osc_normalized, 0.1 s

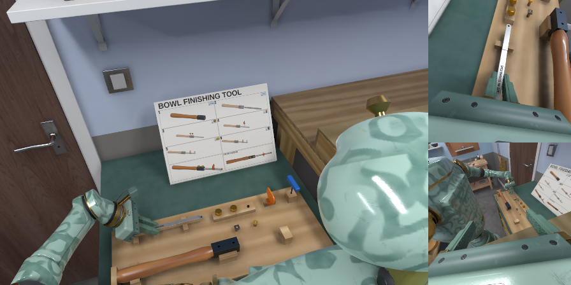R 310 -269 1269, 1 91 -40, 100 1 4, 110. L 451 363 899, 14 -66 -74, -98 -22 1, 12. Base. Camera -77 180 1664, 77 -2 -64, -5 -100 -3

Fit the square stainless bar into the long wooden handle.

[0.000, 0.000, 0.000, 0.000, 0.000, 0.000, -1.00, 0.001, 0.000, 0.043, 0.000, 0.000, 0.000, 1.00, 0.000, 0.000, 0.000]
